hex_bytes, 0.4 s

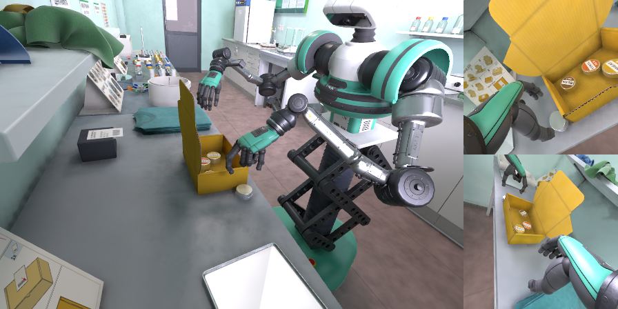R -60 312 945, -3 100 -8, -33 -9 -94, 62, tips 15 8 124, 21 85 126, 4 85 125, -13 86 122, -27 88 109. L 64 364 561, -7 100 -3, 95 8 31, 73, tips 15 -2 124, 24 -90 125, 7 -91 126, -10 -40 66, -21 -39 60. Base. Camera 1244, 3 50 87, 100 -7 0

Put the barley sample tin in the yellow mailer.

8008008008008008005A38008008008008008008008008008008008008008008007EE80C81D80A8067B13CA800800800800800800800800800800800800800800800800800800
